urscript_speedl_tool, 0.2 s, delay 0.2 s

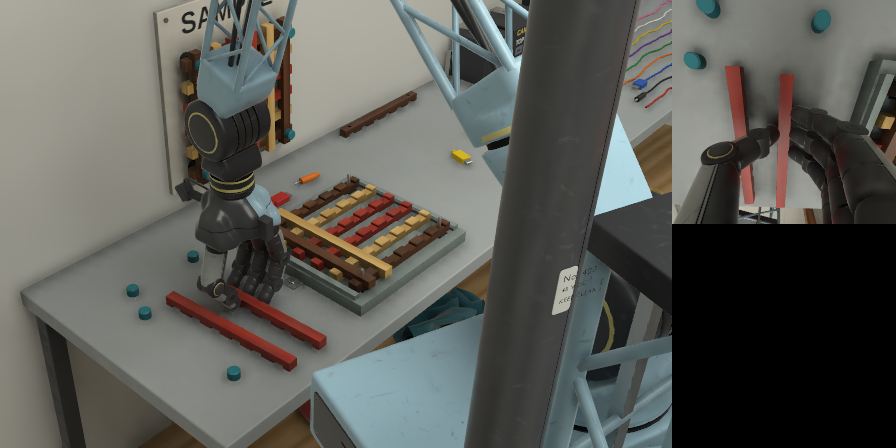R -118 809 1025, 2 100 3, 62 -4 78, 11, tips 0 -18 176, 30 16 178, 0 17 178, -30 17 178. Camera 1676, 1 56 83, 100 -2 0

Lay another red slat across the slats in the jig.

speedl(in_tool([0.002, 0.045, -0.135, 0.00, 0.00, 0.00]), a=5)
rq_move(255)
set_thumb([0.000, 0.000, 0.000])
set_index([0.000, 0.000, 0.000])
set_middle([0.000, 0.000, 0.000])
set_ring([0.000, 0.000, 0.000])
